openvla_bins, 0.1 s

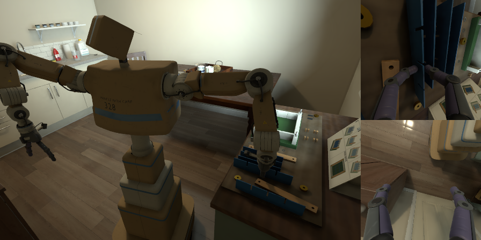R -663 173 920, 6 87 49, 95 10 -29, 126, tips 0 -74 146, 0 74 147. L 386 224 882, 32 51 80, 42 -83 36, 13, tips 0 15 146, 0 -15 147. Base. Camera 713, -6 -87 -49

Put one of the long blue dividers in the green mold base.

128 128 128 128 128 128 255 128 128 128 128 128 128 128 129 128 128 128 128 27 128 128 128 128 128 128 128 128 128
